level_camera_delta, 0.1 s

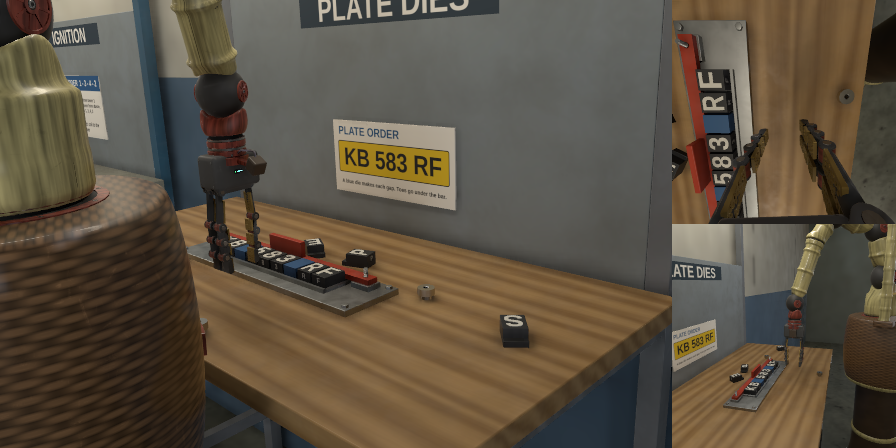R -190 353 1100, 0 100 0, -71 0 -71, 51. Base. Camera 440, -2 27 96, 100 6 0

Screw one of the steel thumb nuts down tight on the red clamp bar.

R474501438499499501500 B500500500
